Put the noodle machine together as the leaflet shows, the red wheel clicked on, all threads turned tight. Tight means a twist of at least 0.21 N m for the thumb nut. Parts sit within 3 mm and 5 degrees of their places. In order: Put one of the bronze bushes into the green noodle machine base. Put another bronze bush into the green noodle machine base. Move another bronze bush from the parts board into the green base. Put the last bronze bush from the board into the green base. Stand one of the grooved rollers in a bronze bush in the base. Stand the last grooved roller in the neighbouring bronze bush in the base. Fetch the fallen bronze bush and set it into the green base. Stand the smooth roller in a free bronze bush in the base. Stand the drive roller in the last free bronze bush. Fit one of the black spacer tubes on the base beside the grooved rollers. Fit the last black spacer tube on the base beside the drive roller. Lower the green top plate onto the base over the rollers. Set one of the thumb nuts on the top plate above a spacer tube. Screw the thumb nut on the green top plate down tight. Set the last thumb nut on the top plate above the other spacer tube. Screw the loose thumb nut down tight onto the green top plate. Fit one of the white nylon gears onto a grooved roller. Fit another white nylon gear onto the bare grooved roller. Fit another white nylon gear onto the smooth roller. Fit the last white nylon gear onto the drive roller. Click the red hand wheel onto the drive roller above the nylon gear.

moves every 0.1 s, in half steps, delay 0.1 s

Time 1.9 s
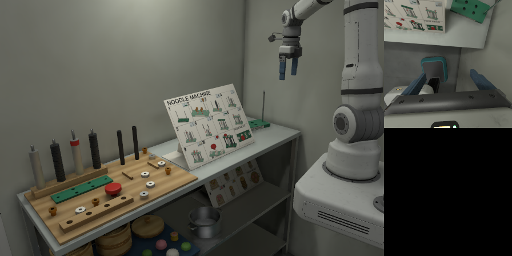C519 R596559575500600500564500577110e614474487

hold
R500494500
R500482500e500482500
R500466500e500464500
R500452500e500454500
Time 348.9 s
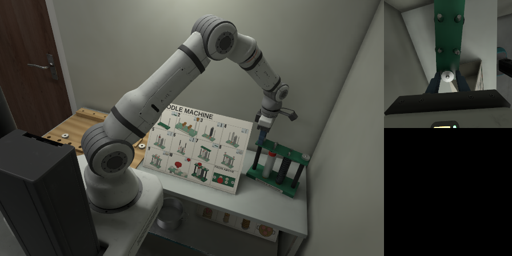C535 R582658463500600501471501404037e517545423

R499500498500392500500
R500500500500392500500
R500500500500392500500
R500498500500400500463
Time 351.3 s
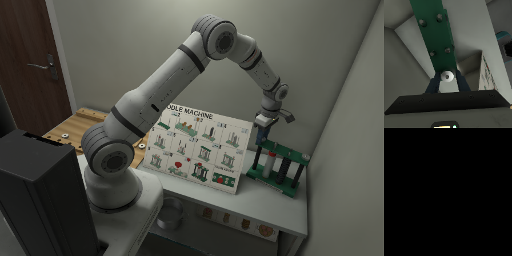C535 R582658463500600501438500421038e517545423

R500500500500396500500
R500500500500392500500
R500500500500392500500
R500498500500392500500
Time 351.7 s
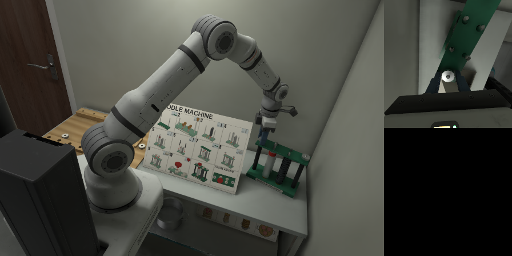C535 R582658463500600501510501401037e517545423

R500498500500392500500
R500500500500400500463
R499500498500436500500
R499500498500474500500
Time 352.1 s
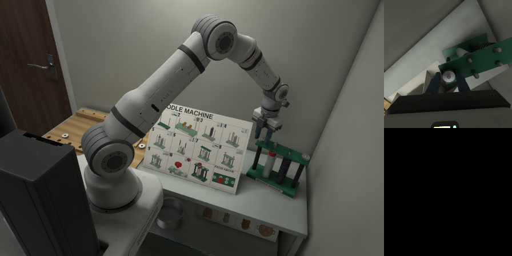C535 R582658463499600501569501428035e517545423

hold
hold
hold
R497498503500508500500
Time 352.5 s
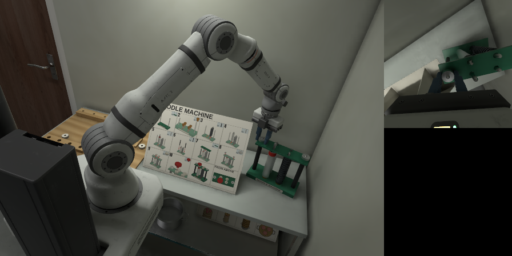C535 R582658463500600501571501430028e517545422

R497500503500544500500
R497500503500584500500
R497500503500604500500
R498500501500608500500
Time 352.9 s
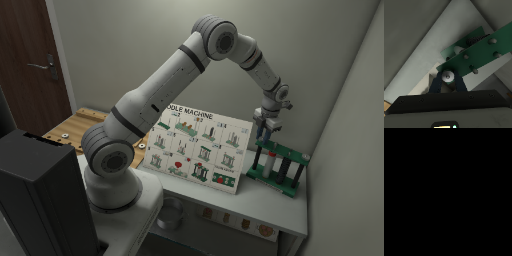C535 R582658463500600501530501405028e517545422

R498500501500608500500
R498500501500600500510
R498500501500564500509
hold
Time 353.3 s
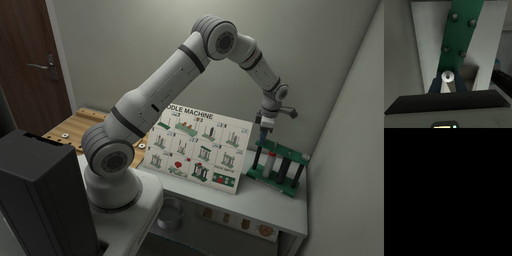C535 R582658463500600501465501406031e517545423

R499500498500504500500
R499500498500494500500
R500500500500462500500
R500500500500426500500
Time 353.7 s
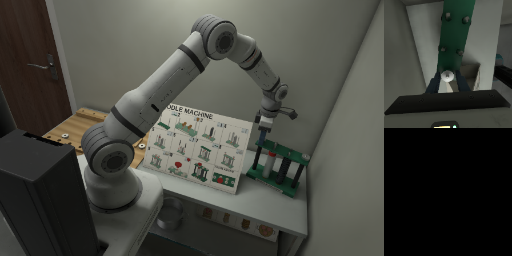C535 R582658463500600501474501404037e517545423

R502500499500408500500
R502500499500404500500
R500500500500404500500
R500500500500410500463
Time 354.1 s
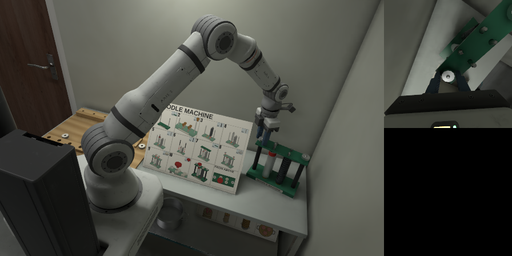C535 R582658463500600501548501412037e517545423

R500500500500442500500
hold
hold
R498500504500500500500
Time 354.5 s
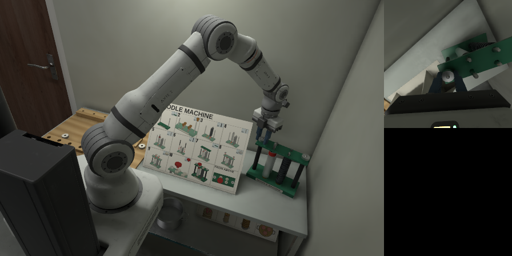C535 R582658463500600500562501422027e517545423

hold
R498500504500502500500
R498500504500510500500
R498500504500518500500
R498500504500516500500
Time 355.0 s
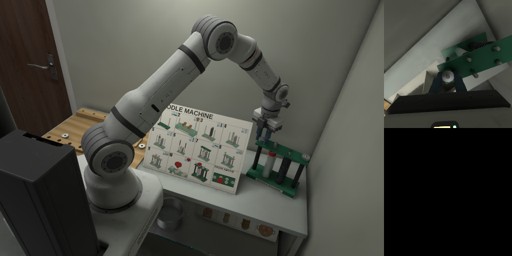C535 R582658463500600500558500419027e517545423

hold
R500500500500500500500
hold
hold
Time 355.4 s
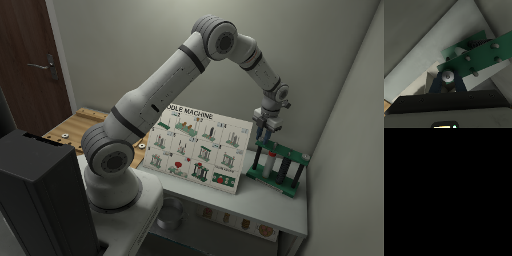C535 R582658463500600500557500418027e517545423

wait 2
R500500500500502500500
R500500500500508500500
R500500500500514500500
R500500500500512500500
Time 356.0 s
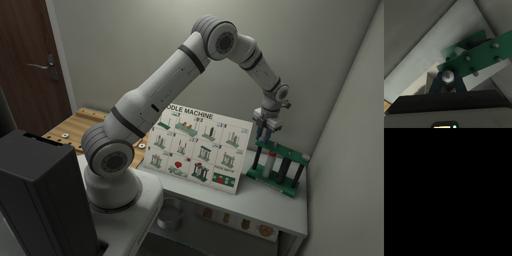C535 R582658463500600500553500415027e517545423

hold
hold
R500500500500510500500
R500500500500516500500
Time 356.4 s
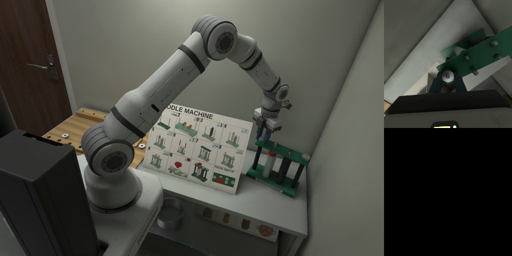C535 R582658463500600500550500413027e517545423

R500500500500514500500
hold
hold
R500500500500502500511
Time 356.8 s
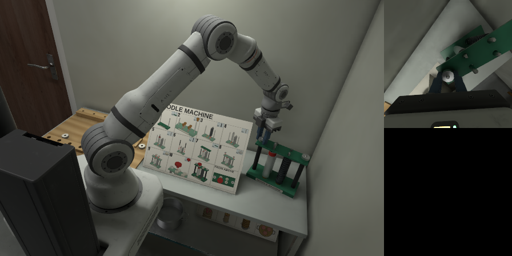C535 R582658463500600500545500411027e517545423

hold
hold
hold
R500496500
R500472500
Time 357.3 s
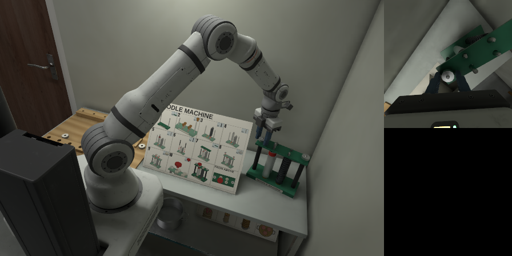C535 R582658463500600500545500411038e517545423

R500444500500498500500
R497410500
R493390501500500500500
R475394505500504500500
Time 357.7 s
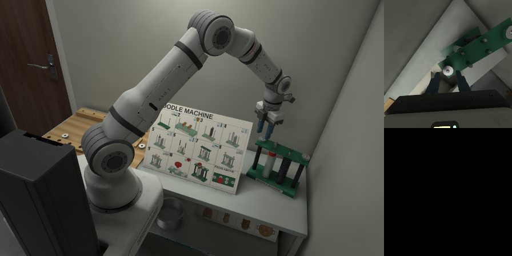C535 R582641463500600500545500411038e512538419

R451414509500508500500
R417444518500514500500
R389470525500518500506
R373490528498520501500
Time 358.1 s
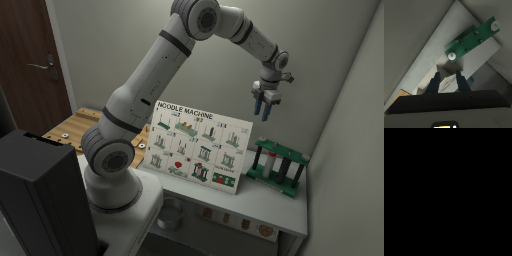C535 R569629466500600501539500408038e498528416

R369498529498522501500
R368500527500522500500
R368500527500522500500
R368500527501522502500
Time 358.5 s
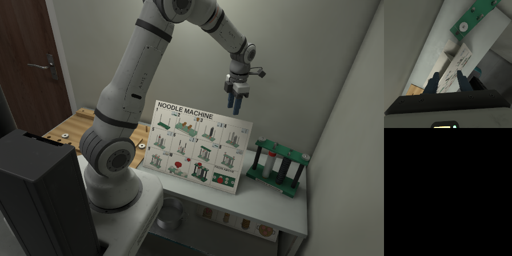C535 R542628472501600500524500403044e483520415

R367500530501522502500
R367500530501522502500
R367500530500522500500
R366500529500522500500
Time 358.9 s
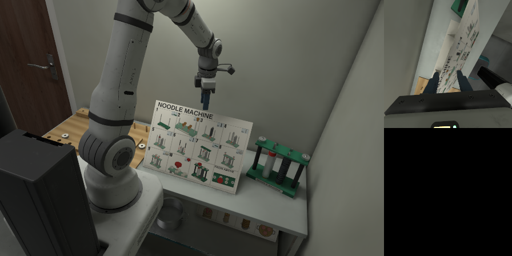C535 R514628478501600500508500400044e470516412

R367500530501522502500
R367498530501522502500
R367500530500522503500
R367500530500522503500
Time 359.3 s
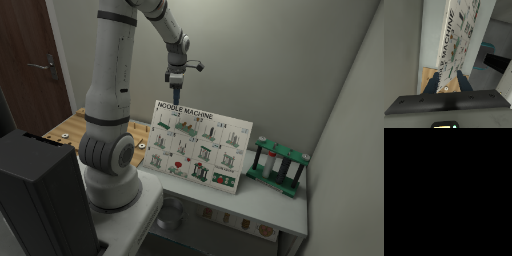C535 R482628485501600500489500401044e460514412

R370504531501520502500
R386522528501518502500
R407546522501516502500
R437582518501510502500
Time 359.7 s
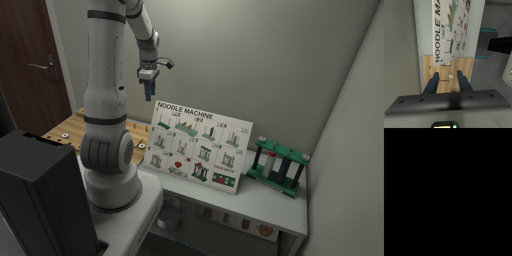C535 R458632490501600500476500403044e454516416

R460612512501506502500
R478630508
R490636503
R497636503
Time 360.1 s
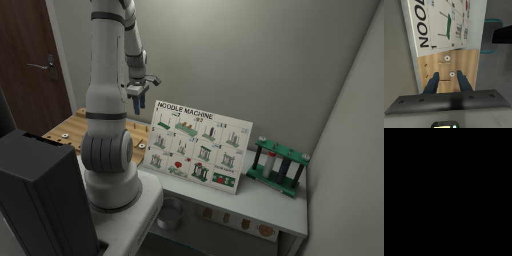C535 R452654491500600500473500404044e452525435

R500632500
R500622500500500500500
R500608500
R500584500
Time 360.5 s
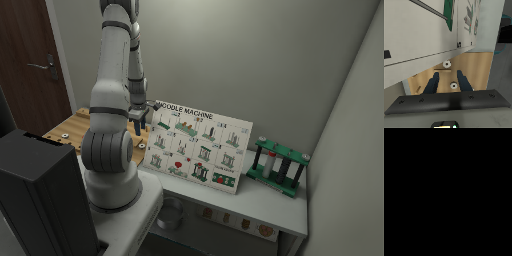C535 R452684491500600500473500404044e452540454

R500558500
R500528500
R500508500
hold
